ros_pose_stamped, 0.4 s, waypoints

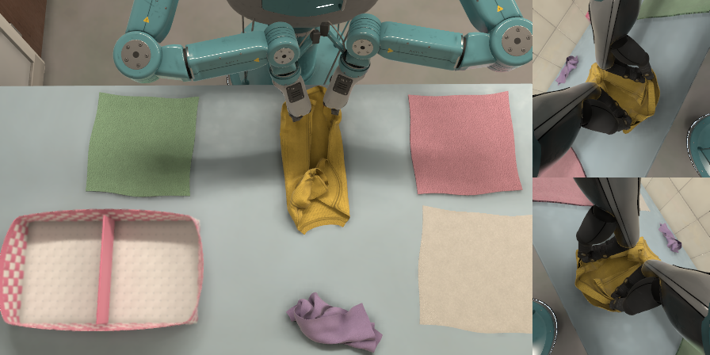R 375 -24 843, -24 -9 -97, 90 36 -25, 0, tips 16 37 125, 22 50 125, 4 50 125. L 361 73 847, -23 9 -97, -90 36 25, 0, tips 14 -42 125, 21 -46 124, 3 -51 125. Base. Camera 843 -85 2042, -23 0 -97, 0 100 0
right_pose: {position: {x: 0.3754, y: -0.0239, z: 0.8430}, orientation: {x: -0.554, y: -0.823, z: 0.104, w: 0.074}}
right_gripper: {position: 0.0000}
right_thumb: {thumb_x: 0.0160, thumb_y: 0.0365, thumb_z: 0.1254}
right_index: {index_x: 0.0220, index_y: 0.0496, index_z: 0.1255}
right_middle: {middle_x: 0.0041, middle_y: 0.0505, middle_z: 0.1247}
left_pose: {position: {x: 0.3609, y: 0.0733, z: 0.8472}, orientation: {x: 0.556, y: -0.822, z: -0.103, w: 0.070}}
left_gripper: {position: 0.0000}
left_thumb: {thumb_x: 0.0136, thumb_y: -0.0421, thumb_z: 0.1247}
left_index: {index_x: 0.0213, index_y: -0.0462, index_z: 0.1243}
left_middle: {middle_x: 0.0029, middle_y: -0.0512, middle_z: 0.1255}
base: {forward: 0.0000, left: 0.0000, turn_left: 0.000}

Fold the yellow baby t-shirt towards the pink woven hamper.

right_pose: {position: {x: 0.4070, y: -0.0227, z: 0.8712}, orientation: {x: -0.553, y: -0.821, z: 0.118, w: 0.081}}
right_thumb: {thumb_x: 0.0195, thumb_y: 0.0720, thumb_z: 0.1085}
right_index: {index_x: 0.0179, index_y: 0.0276, index_z: 0.1143}
right_middle: {middle_x: 0.0048, middle_y: 0.0417, middle_z: 0.1197}
left_pose: {position: {x: 0.3955, y: 0.0755, z: 0.8785}, orientation: {x: 0.554, y: -0.820, z: -0.118, w: 0.080}}
left_thumb: {thumb_x: 0.0194, thumb_y: -0.0750, thumb_z: 0.1085}
left_index: {index_x: 0.0180, index_y: -0.0266, index_z: 0.1137}
left_middle: {middle_x: 0.0050, middle_y: -0.0407, middle_z: 0.1202}
base: {forward: 0.0000, left: -0.0001, turn_left: 0.000}
